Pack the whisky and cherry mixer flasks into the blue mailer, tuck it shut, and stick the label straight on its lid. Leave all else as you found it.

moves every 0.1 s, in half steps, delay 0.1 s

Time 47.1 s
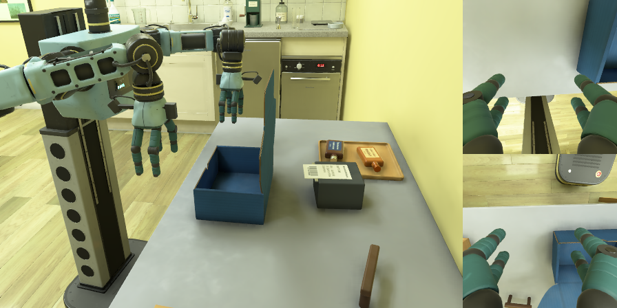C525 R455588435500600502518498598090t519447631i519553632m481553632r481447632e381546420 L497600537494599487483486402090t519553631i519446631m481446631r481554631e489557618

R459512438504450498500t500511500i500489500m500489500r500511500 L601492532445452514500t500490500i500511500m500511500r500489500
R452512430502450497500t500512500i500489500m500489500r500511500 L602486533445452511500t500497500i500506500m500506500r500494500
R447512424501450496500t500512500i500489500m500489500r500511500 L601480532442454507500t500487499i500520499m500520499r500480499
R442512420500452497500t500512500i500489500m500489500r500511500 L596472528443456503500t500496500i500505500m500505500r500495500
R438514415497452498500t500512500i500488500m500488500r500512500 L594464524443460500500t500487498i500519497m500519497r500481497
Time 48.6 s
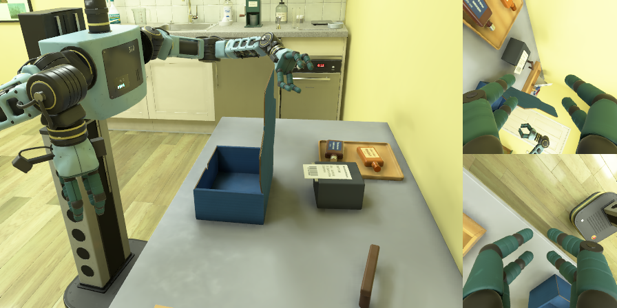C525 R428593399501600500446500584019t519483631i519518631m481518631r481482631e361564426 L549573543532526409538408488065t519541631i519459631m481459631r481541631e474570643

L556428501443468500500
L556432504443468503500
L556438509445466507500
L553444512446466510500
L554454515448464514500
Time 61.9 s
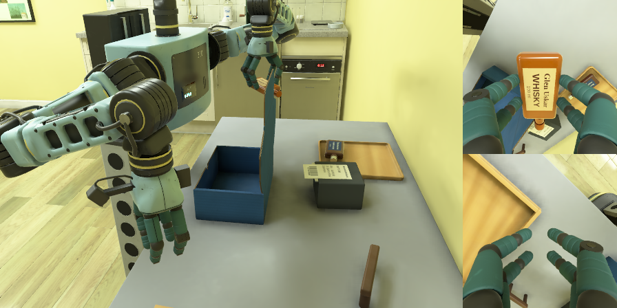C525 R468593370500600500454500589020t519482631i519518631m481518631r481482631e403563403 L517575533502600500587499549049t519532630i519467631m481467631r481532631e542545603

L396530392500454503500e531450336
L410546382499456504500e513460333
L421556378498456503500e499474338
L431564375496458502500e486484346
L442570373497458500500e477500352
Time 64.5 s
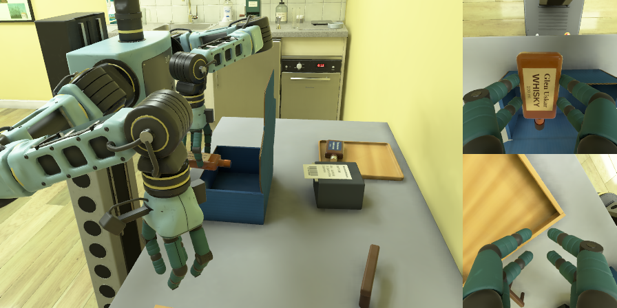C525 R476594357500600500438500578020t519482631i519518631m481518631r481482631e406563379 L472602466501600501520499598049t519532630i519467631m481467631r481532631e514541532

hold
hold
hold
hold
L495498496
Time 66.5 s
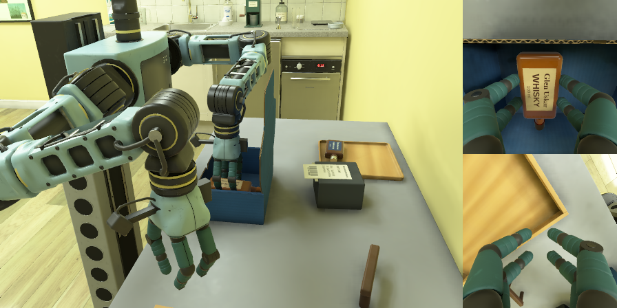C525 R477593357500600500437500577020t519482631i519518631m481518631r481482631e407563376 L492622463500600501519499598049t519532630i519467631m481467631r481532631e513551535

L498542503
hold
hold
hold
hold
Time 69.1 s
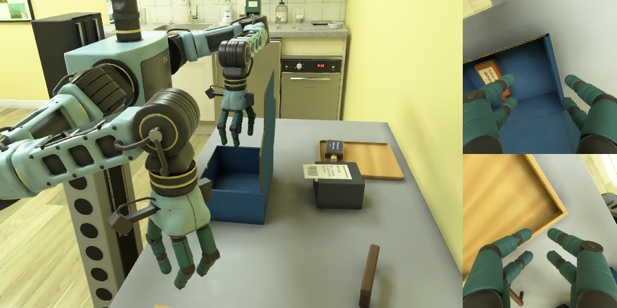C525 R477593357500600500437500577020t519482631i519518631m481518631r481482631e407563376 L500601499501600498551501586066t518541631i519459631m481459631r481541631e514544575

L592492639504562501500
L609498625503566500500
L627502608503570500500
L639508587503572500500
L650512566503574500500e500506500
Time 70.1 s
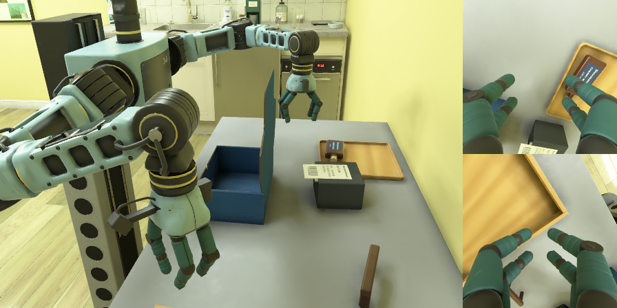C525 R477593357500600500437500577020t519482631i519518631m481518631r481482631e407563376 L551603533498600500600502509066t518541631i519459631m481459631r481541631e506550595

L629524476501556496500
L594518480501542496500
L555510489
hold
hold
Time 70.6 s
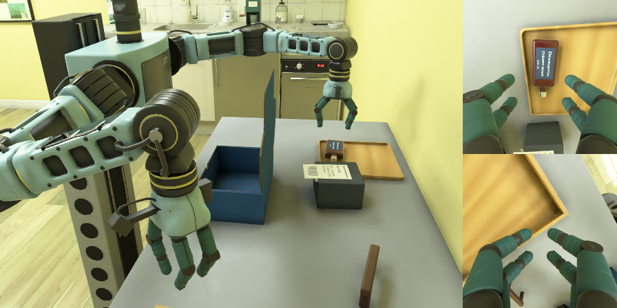C525 R477593357500600500437500577020t519482631i519518631m481518631r481482631e407564376 L574607529498600500597502475066t518541631i519459631m481459631r481541631e515551576

L500502503
hold
hold
hold
L499500502
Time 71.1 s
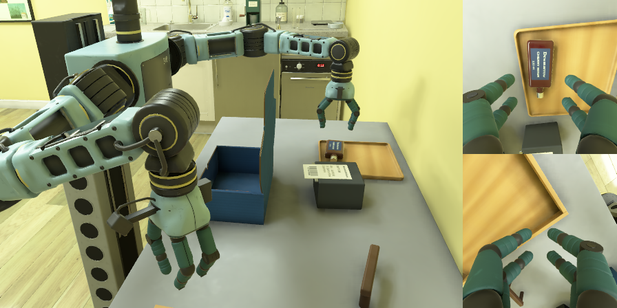C525 R477593357500600500437500577020t519482631i519518631m481518631r481482631e407563376 L576607528500600500596500472066t518541631i519459631m481459631r481541631e515551575

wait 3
L503530510
L507562518
L507594520
L507608518
L502600511
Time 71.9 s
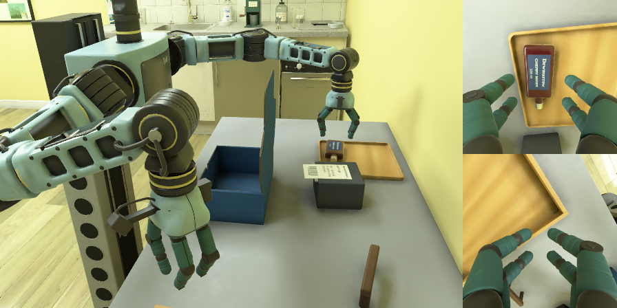C525 R477593357500600500437500577020t519482631i519518631m481518631r481482631e407563376 L577617530499600500596501472066t518541631i519459631m481459631r481541631e515555574

L500580507
L498550503
hold
hold
hold
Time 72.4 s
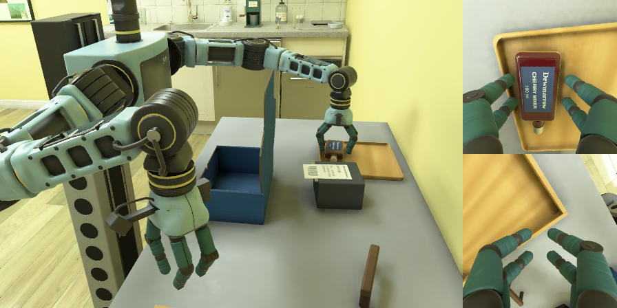C525 R477593357500600500437500577020t519482631i519518631m481518631r481482631e407563376 L577629531499600500596501472066t518541631i519459631m481460630r481541631e515562573

Lm500499502
hold
L499512502t500487501i500512500m500513502r500488500
Lt500487500m500513501
Lt500488500i500512500r500488500
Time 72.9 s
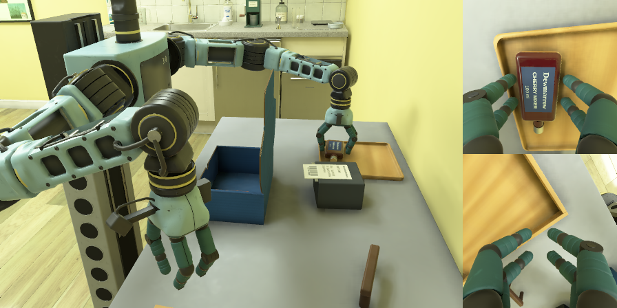C525 R477593357500600500437500577020t519482631i519518631m481518631r481482631e407563376 L577629531498600500596502472055t518535631i519463632m481461631r481536631e515562572

Lt500501500i500499500m500512501r500500499
Lm500512501r500501500
Lt500499499i500501499m500501500r500498499
Lt500487497i500517497m500517498r500482497
Lt500477494i500533491m500533493r500467490
Lt500472490i500544483m500545485r500460483
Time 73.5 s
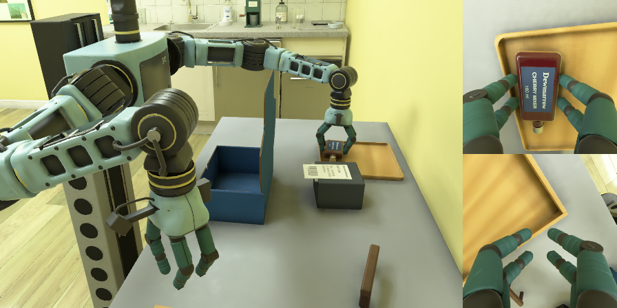C525 R477593357500600500437500577020t519482631i519518631m481518631r481482631e408563376 L577629531497600500596502472052t518531631i519463631m481461630r481531631e515562572

Li500544484m500544486r500462483
Lt500475491m500543486
Li500543484
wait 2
L503494502500498493500
L502462501e497474518
L482432504502490494500e490460540
L442410512501480496500e482448571
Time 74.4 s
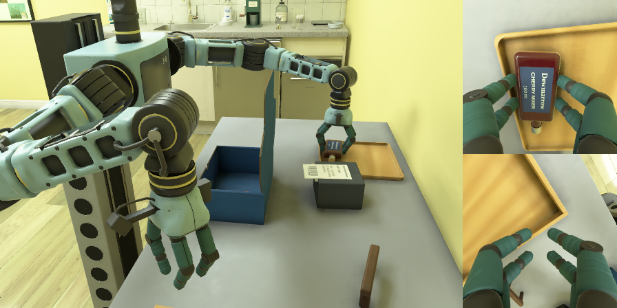C525 R477593357500600500437500577020t519482631i519518631m481518631r481482631e407563376 L578628531498600500596501472049t518529630i519463631m481463630r481528631e515561573

L401412520500468497500
L374428527500460500500
L360442532499454502500
L355450532500454503500
L354450534500454503500
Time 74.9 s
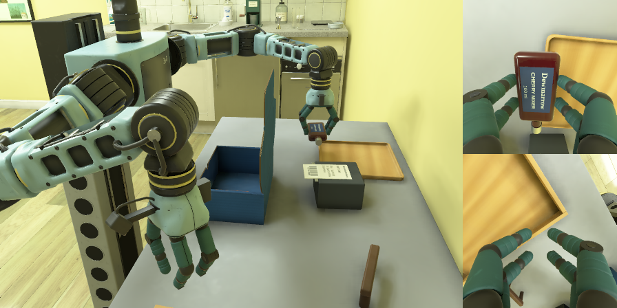C525 R477593357500600500437500577020t519482631i519518631m481518631r481482631e407563376 L560613534501600500600499493049t518529630i519463631m481463630r481528631e508553591

L354448534500456503500e433482582
L353446531500456503500
L351446524500454503500
L352450508500450503500
L356454484499444504500
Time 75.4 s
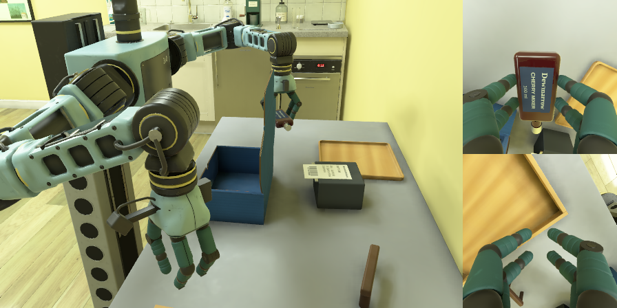C525 R477593357500600500437500577020t519482631i519518631m481518631r481482631e407563376 L532603540502600500597498524049t518529630i519463631m481463630r481528631e495550608

L367464452499438504500
L383476419500434503500e547472453
L403490392500432503500e579468416
L419500374500430503500e594466388
L430510365499432502500e593466363
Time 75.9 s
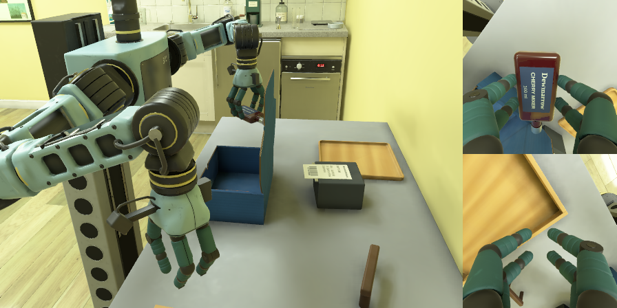C525 R477593357500600500437500577020t519482631i519518631m481518631r481482631e407563376 L506596530501600500579499562049t518529630i519463631m481463630r481528631e497546605

L440516359499432502500e585474347
L445518358497434500500e568476336
L449520356497434500500e552484335
L455520365497440500500e533488346
L462520383497448500500
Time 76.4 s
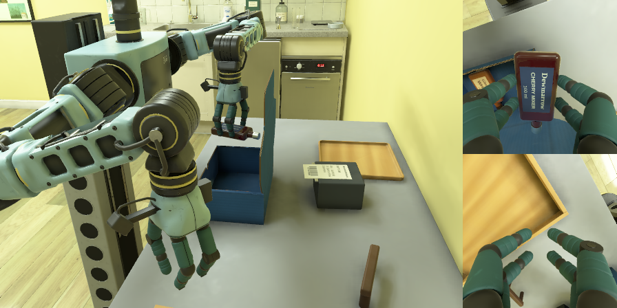C525 R477593357500600500437500577020t519482631i519518631m481518631r481482631e407563376 L495599502501600501542499591049t518529630i519463631m481463630r481528631e513541575

L471514414497462500500
L481508451497476500500
L491502479
hold
hold
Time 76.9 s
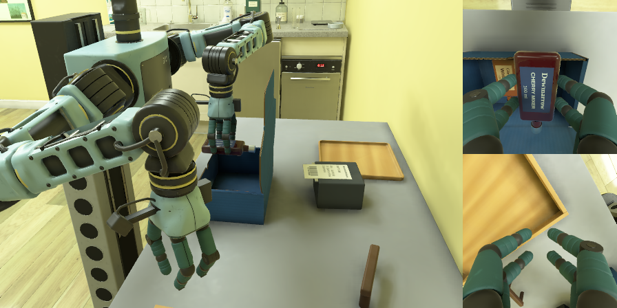C525 R477593357500600500437500577020t519482631i519518631m481518631r481482631e407563376 L489602486500600501518499598049t518529630i519463631m481463630r481528631e516540557

hold
L526512499
L548530498498498499500
L550568499
L532600501
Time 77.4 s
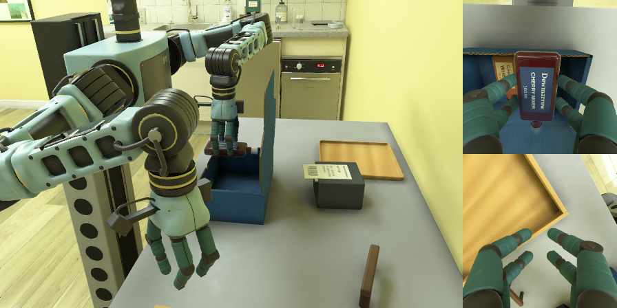C525 R477593357500600500437500577020t519482631i519518631m481518631r481482631e407563376 L492604485500600500517500599049t518529630i519463631m481463630r481528631e516541557

L510612503e505550486
L500604503e503546485
L498584503e503538490
L498566503e501530488
L498540503
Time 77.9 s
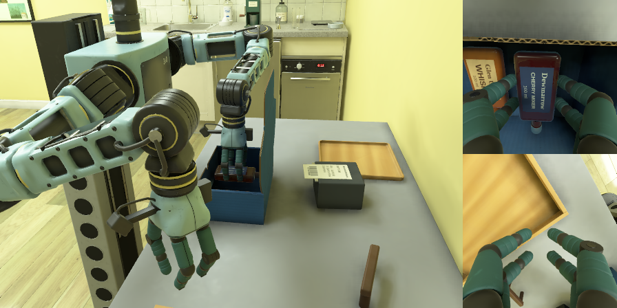C525 R477593357500600500437500577020t519482631i519518631m481518631r481482631e407564376 L497624484500600500517500599049t518529630i519463631m481463630r481528631e517551556

L498520503
hold
hold
L499502502t500481495i500534490m500533492r500471489
Lt500493499i500512499m500512499r500490498
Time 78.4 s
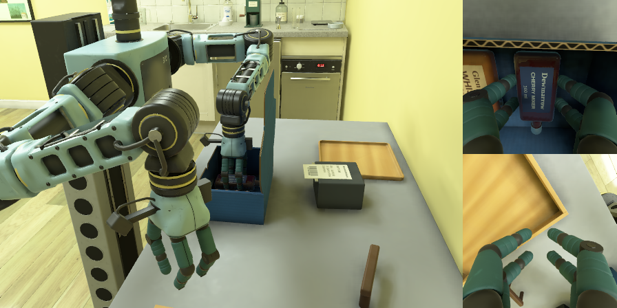C525 R477593357500600500437500577020t519482631i519518631m481518631r481482631e407563376 L497629485501600500517500599049t518529630i519463631m481463630r481528631e517553555

Lt500501500i500499500m500499500r500501500
Lt500503500i500497500m500497500r500503500
Lt500504500i500495500m500495500r500504500
Lt500511500i500492500m500492500r500512500
Li500494500m500494501
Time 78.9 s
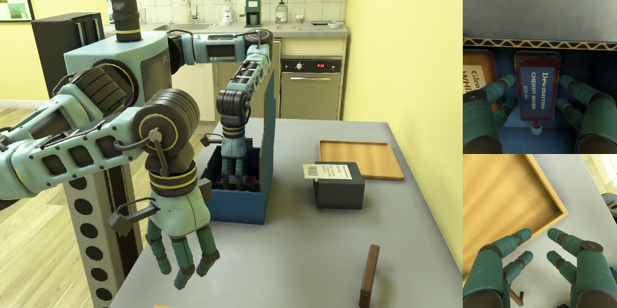C525 R477593357500600500437500577020t519482631i519518631m481518631r481482631e407563376 L497629484500600500517500599057t518533630i519459631m481459630r481532631e517553555

Lt500506500i500500499m500500501r500507500
Li500503500m500504501
hold
Li500502500m500503500
hold
hold
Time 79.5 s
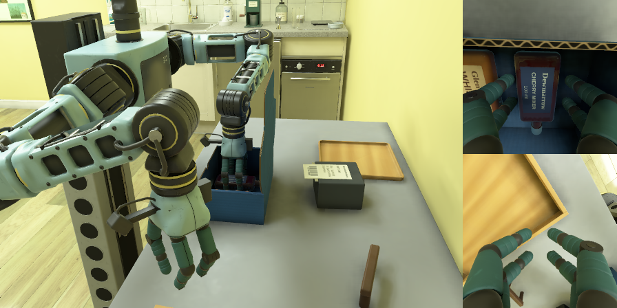C525 R477593357500600500437500577020t519482631i519518631m481518631r481482631e407563376 L497629484500600500517500599066t518541630i519459631m481459631r481541631e517553555

R498494503 L499496502
R498486503e501488498 L499486502e501488498
R499472502e503476500 L499472502e500476500
R499458502e503458500 L498458503e500460500
R499442502e503444500 L498444503e500446500
R498430503e503436500 L498432503e500438500
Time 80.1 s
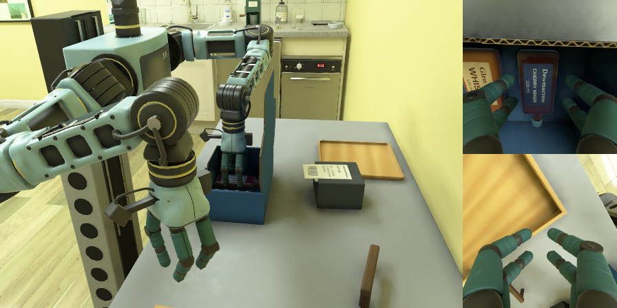C525 R477589357500600500437500577020t519482631i519518631m481518631r481482631e407560376 L497625484500600500517500599066t518541630i519459631m481459631r481541631e517550555

R498428503e503434500 L499430502e500436500
R498430503e503434500 L499430502e500436500
R499432502e503436500 L499434502e500436500
R499436502e501436498 L499436502e501438498
R498442503e501442498 L499444502e501442498
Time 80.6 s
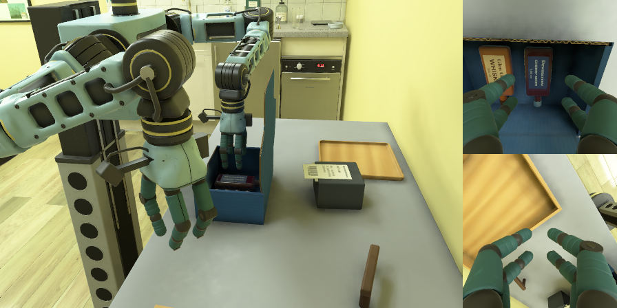C525 R477575357500600500437500577020t519482631i519518631m481518631r481482631e408547376 L496611484500600500517500599066t518541630i519459631m481459631r481541631e517537556

R498448503e500448500 L499450502e501450498
R498448503e503448500 L498448503e501450498
R498442503e503444500 L498442503e500446500
R498442503e500442500 L500442503e500444500
R498442503e501442498 L499442502e501442498
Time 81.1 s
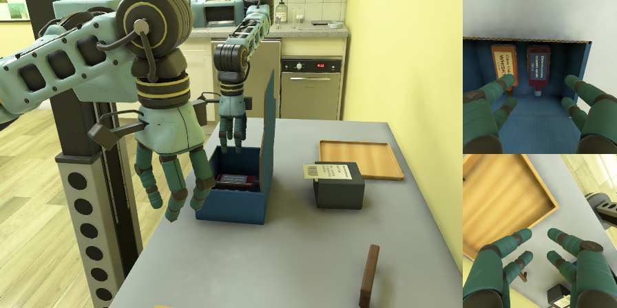C525 R477564357500600500437500577020t519482631i519518631m481518631r481482631e408536376 L496600484500600500517500599066t518541630i519459631m481459631r481541631e517526556

R499448502e501448498 L499450502e501448498
R499456502e501454498 L498458503e502456497
R499468502e499460502 L498470503e500464497
hold
hold
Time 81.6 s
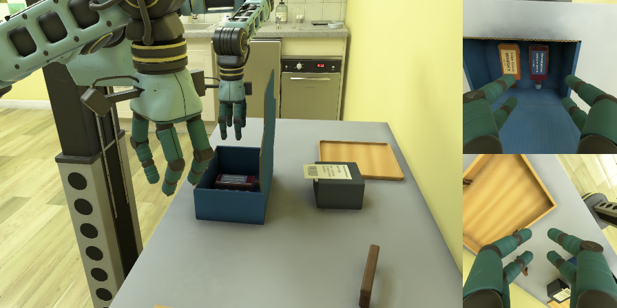C525 R477555357500600500437500577020t519482631i519518631m481518631r481482631e408526376 L496591484500600500517500599066t518541630i519459631m481459631r481541631e517516556

hold
L499498502
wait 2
B498499500
B488496500
B474491500
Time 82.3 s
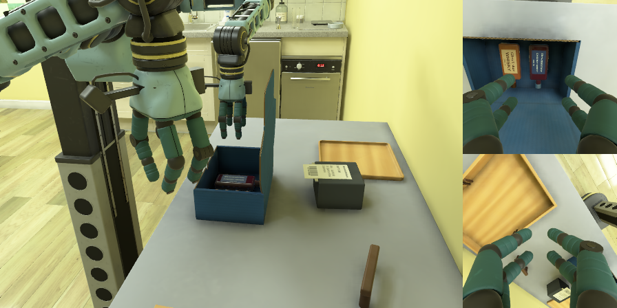C525 R477555357500600500437500577020t519482631i519518631m481518631r481482631e407525376 L497591484500600500517500599066t518541630i519459631m481459631r481541631e517515555

B460487499
B451483499
B446482499
R498498503 B448482500
B456485499
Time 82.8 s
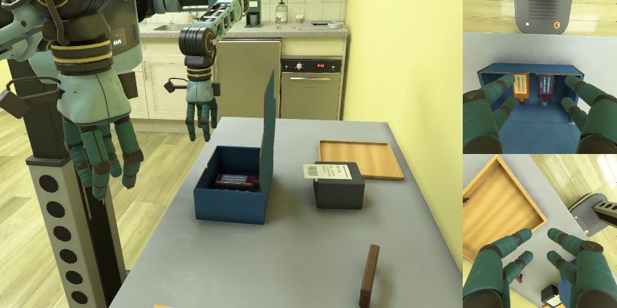C525 R454554354500600500437500577020t519482631i519518631m481518631r481482631e384525373 L474590481501600500517500599066t518541630i519459631m481459631r481541631e495514552

B468489500
B483495500
hold
hold
hold
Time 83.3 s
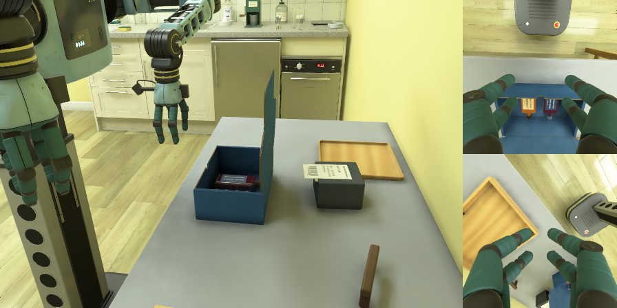C525 R438554352500600500437500578020t519482631i519518631m481518631r481482631e370524371 L458591479501600500517500599066t518541630i519459631m481459631r481541631e480515550

hold
hold
L492496501500500500500
hold
hold
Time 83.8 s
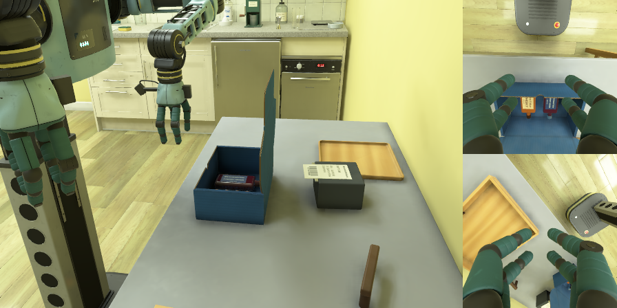C525 R439555352500600500437500578020t519482631i519518631m481518631r481482631e370525371 L459591479500600500517500599066t518541630i519459631m481459631r481541631e480515550

hold
hold
hold
R501500506501498498500 L501496506498504499500t501498501i500501500m500501500r500498500
R523506527508492496500 L526488519494520495500t501487501i500512500m500512500r500488500
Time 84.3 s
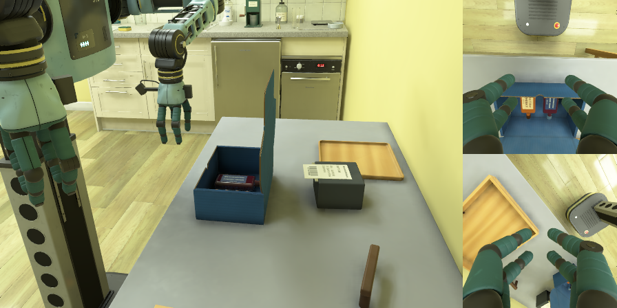C525 R440555352500600500437500578020t519482631i519518631m481518631r481482631e370525371 L460591479500600500517500599066t518541630i519459631m481459631r481541631e480515550

R551514552514486491500 L557478537489538492500
R578522580522478487500 L585468553484554488500t500488500i500512500m500512500r500488500
R598528597529474481500 L598460562481564486500t500487500i500512500m500512500r500488500
R606532605534470480500 L605458567479570485500t500494500i500512500m500512500r500488500
R610534608535468479500 L605456567477572483500t500494500i500505500m500506500r500495500
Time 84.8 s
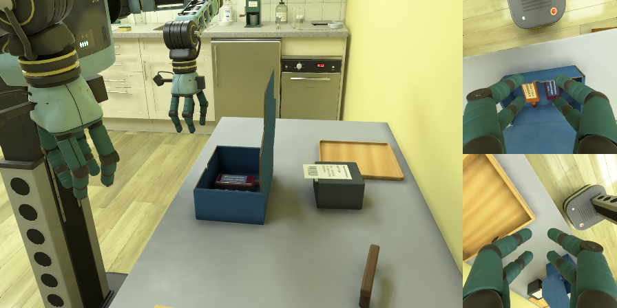C525 R451558362505599510429496570020t519482631i519518631m481518631r481482631e374521370 L471586486504600491541506591037t519525632i519472631m481472631r481527631e479512564

R611534609537468477500 L606456568477572483500t500496500i500505500m500506500r500495500
R613534610537468477500 L606456568477572483500t500495499i500504499m500504499r500496499
R613534610537470477500 L608458566479574482500t500492497i500511496m500511496r500489496e457500582
R614536611535470476500 L608462566479574482500t499500500i500502500m500501500r500499500e462504566
R614536611535470476500 L609466565479574482500t500502501r500501501
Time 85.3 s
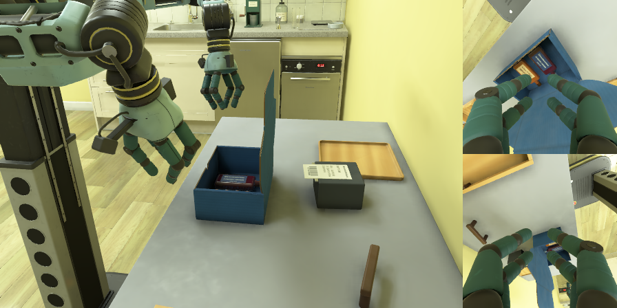C525 R473565384513592536414492551020t519482631i519518631m481518631r481482631e390512368 L493578498505596473580512558017t519516630i519483630m481483630r481517630e471511586

R616536610535468476500e618508522 L608470562477574483500
R616536610535468476500e622534530 L608476559477574483500
R613536610535470476500e620566539 L607482556476572482500e500512500
R602532602533472479500e605602547 L602488550477568483500e515524479
R582528585527478483500e584626551 L590492543480560483500
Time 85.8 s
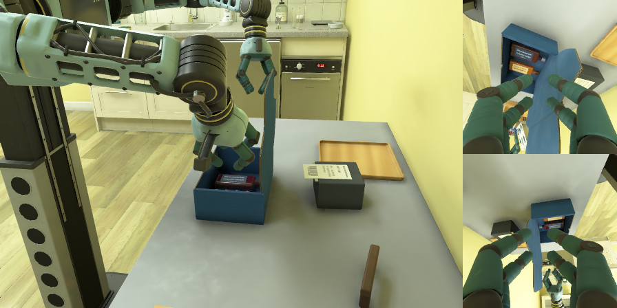C525 R497572406514579559404496529020t519482631i519518631m481518631r481482631e414513372 L515572510497590457599508510019t519518631i519482631m481482631r481518631e468514592

R550520554521488488500e548604540 L559494528487542488500
Re524566525 L529498514492524491500
L506498505
R497500500
hold
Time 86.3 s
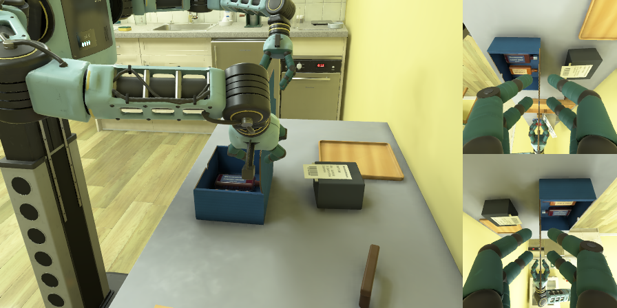C525 R508576417513570571402500519020t519482631i519518631m481518631r481482631e424530379 L527571515490586450598500481019t519518631i519482631m481482631r481518631e470517588

hold
hold
hold
R499514514 L495516489
R500528527 L494532478
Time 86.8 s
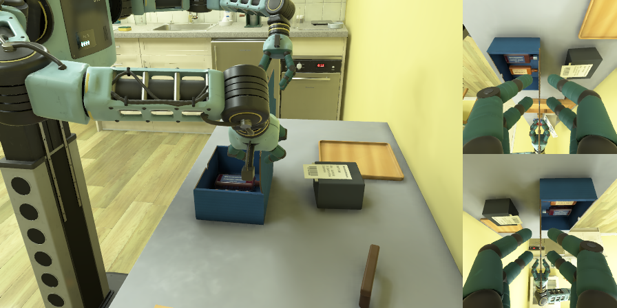C525 R508576417514569571402500519020t519482631i519518631m481518631r481482631e424530379 L527571515491586450598500481019t519518631i519482631m481482631r481518631e470517588

R502542541 L494550468
R506546546 L493556465
R507544545 L492556467
R505538541 L491550471500500500500
R502524528 L491534481
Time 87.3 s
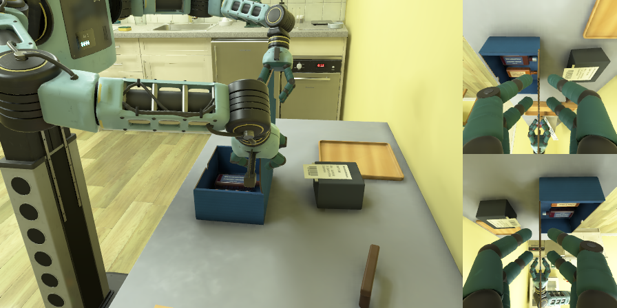C525 R509583424514569571402500519020t519482631i519518631m481518631r481482631e426534381 L526580510491586451598500481019t519518631i519482631m481482631r481518631e472521585

hold
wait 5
R497500500 L497498500
hold
hold
Rt500505500i500495500m500495500r500505500 L497498500t500494500i500505500m500505500r500495500
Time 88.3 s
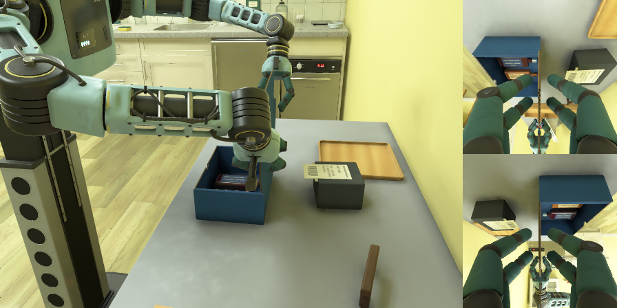C525 R510587427514569571402500519020t519482631i519518631m481518631r481482631e426535382 L526584507491586451598500481019t519518631i519482631m481482631r481518631e473523583

hold
R497498500t500505500i500495500m500495500r500505500 Lt500494500i500505500m500505500r500495500
Rt500505500i500495500m500495500r500505500 L497498500t500494500i500505500m500505500r500495500
Rt500505500i500495500m500495500r500505500 Lt500494500i500505500m500505500r500495500
Rt500505500i500495500m500495500r500505500 Lt500494500i500505500m500505500r500495500
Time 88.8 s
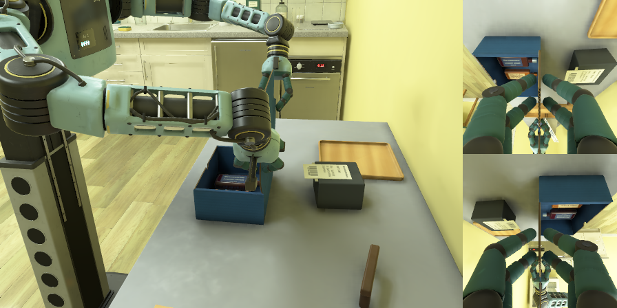C525 R510587427514569571402500519007t519489631i519512631m481512631r481488631e426535382 L526584507491586451598500481005t519510632i519489631m481488631r481511631e473523583

Rt500505500i500495500m500495500r500505500 Lt500495500i500505500m500505500r500495500
Rt500505500i500495500m500495500r500505500 Lt500499499i500501500m500505500r500495500
Rt500503498i500495498m500495498r500505498 Lt500495497i500506497m500506497r500496498
Rt500509495i500486493m500486493r500513493 Lt500489494i500515492m500514492r500487493
Rt500514492i500478487m500478487r500521487 Lt500484491i500523487m500522487r500479487
Rt500515492i500477486m500477486r500522487 Lt500483491i500523487m500523487r500478487
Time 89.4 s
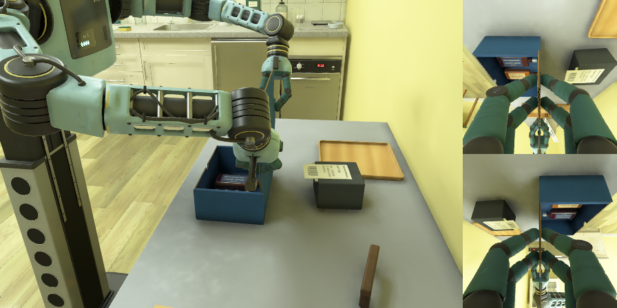C525 R510587427514569571402500519000t519493631i519508631m481508631r481493631e426535382 L526584507490586450598500481000t519506631i519492631m481492631r481507631e473523583

R492498501500510500500m500478487 L494498501500492500500t500484492m500522487
R483498503500528500500i500478487 L486496502500474500500
R475498507498542499500 L479496502500458500500e481486536
R470498510500552500500 L474498501500446500500e476482542
R469498512500556500500 L473498500500444500500e477480538
